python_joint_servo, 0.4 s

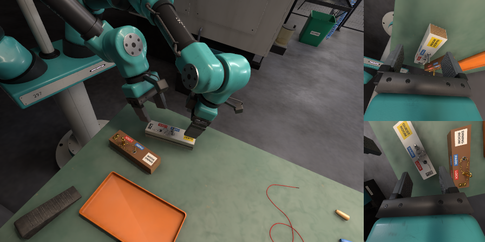R joints -23 41 111 -76 27 85, 672 -12 102, 46 2 -89, 5 -100 0, 61. L joints -17 67 42 -7 86 -127, 776 51 86, -22 -14 -96, 54 -84 0, 85. Camera 941 -281 508, -34 56 -76, 78 62 11
right.servo_j([-0.402, 0.722, 1.939, -1.324, 0.473, 1.479])
right.gripper.move(0.061)
left.servo_j([-0.289, 1.175, 0.738, -0.125, 1.506, -2.217])
left.gripper.move(0.085)

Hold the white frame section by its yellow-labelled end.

right.servo_j([-0.398, 0.721, 1.940, -1.324, 0.467, 1.467])
left.servo_j([-0.288, 1.180, 0.735, -0.126, 1.506, -2.211])
